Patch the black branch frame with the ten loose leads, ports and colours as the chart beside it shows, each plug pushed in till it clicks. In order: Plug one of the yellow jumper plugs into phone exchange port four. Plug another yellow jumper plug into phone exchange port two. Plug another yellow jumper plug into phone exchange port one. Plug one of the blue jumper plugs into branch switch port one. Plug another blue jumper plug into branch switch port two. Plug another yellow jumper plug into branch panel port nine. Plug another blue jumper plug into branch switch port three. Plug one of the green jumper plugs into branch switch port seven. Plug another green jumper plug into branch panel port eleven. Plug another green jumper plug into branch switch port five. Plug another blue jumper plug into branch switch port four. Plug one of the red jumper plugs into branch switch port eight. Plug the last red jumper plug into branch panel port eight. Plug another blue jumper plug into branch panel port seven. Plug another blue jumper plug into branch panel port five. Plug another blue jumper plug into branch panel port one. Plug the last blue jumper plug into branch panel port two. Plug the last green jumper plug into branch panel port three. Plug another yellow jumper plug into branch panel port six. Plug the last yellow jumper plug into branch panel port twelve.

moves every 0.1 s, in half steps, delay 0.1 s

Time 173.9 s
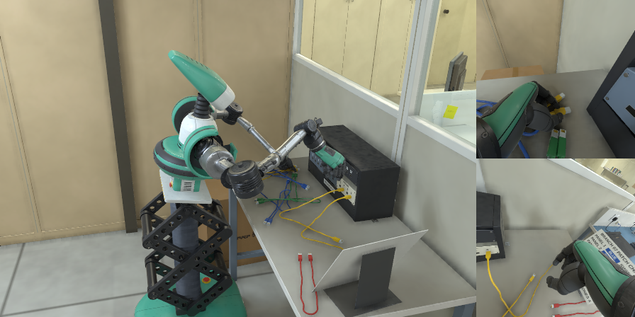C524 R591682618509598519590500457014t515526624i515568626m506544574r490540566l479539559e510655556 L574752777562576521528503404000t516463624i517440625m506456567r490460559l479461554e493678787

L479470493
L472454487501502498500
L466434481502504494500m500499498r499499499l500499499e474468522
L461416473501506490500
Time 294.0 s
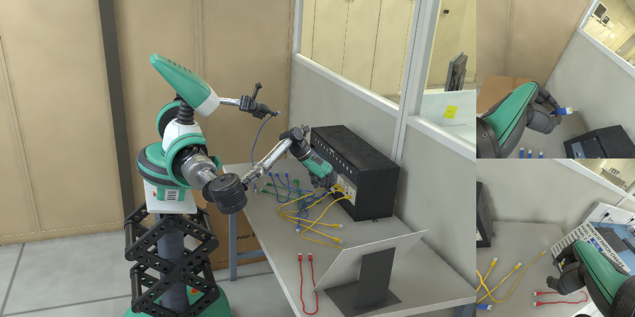C524 R577682599509598519590500457014t515526624i515567625m507544574r490540566l479539559e497656535 L546679778583552521530489405001t513464623i516442625m507455563r490458556l478458551e440659781

L571584457495494526500
L574582453495496526500
L573582451493496525500
L570582454493496525500
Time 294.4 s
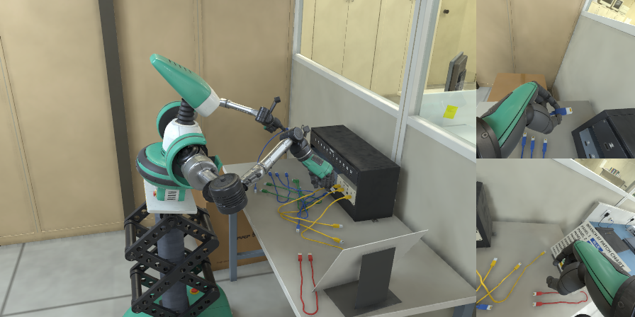C524 R578682599509598519590500457014t515526624i515567625m507544574r490540566l479539559e497656535 L560697771572566522536492407001t513464623i516442625m507455563r490458556l478458551e462658777

L566578462494496523500
L562576471495496519500
L556570486496498515500
L548566500497498512500
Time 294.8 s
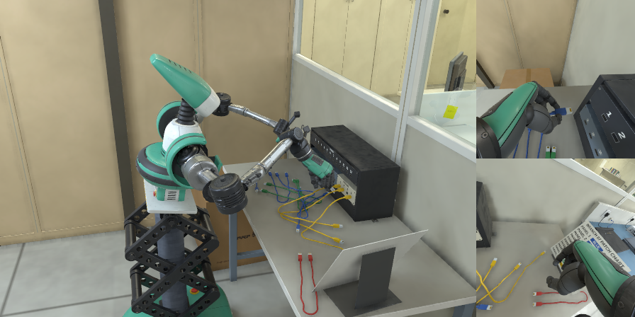C524 R578682598509598519590500457014t515526624i515567625m507544574r490540566l479539559e497656535 L574714763559578522540495409001t513464623i516442625m507455563r490458556l478458551e482662766

L539556508497500510500
L530546512498500508500
L522530510
L513520507499500502500
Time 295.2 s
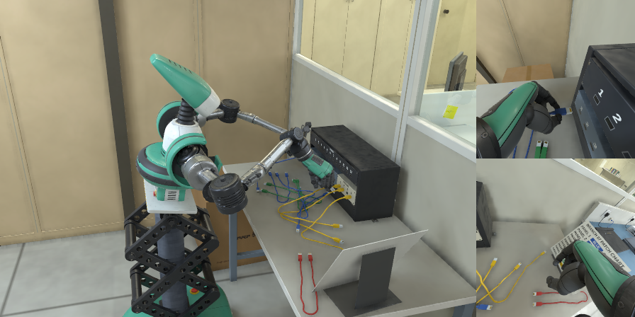C524 R578682599509598519590500457014t515526624i515567625m507544574r490540566l479539559e497656535 L582727763552583521542496409001t513464623i516442625m507455563r490458556l478458551e491667758

L505508503
hold
hold
L504498499501498502500
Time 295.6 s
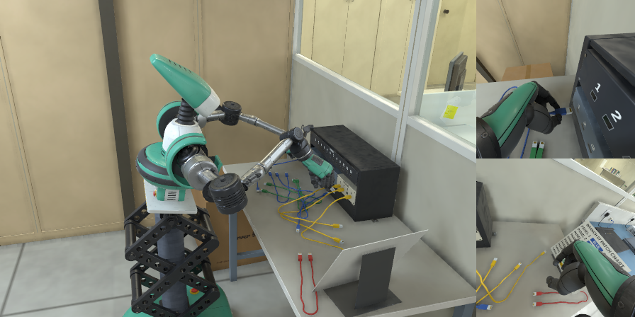C524 R577682599509598519590500457014t515526624i515567625m507544574r490540566l479539559e497656535 L584730764552583521542497409001t513464623i516442625m507455563r490458556l478458551e492668756

L511498499
L513498499501498502500
L512498503
L510498503
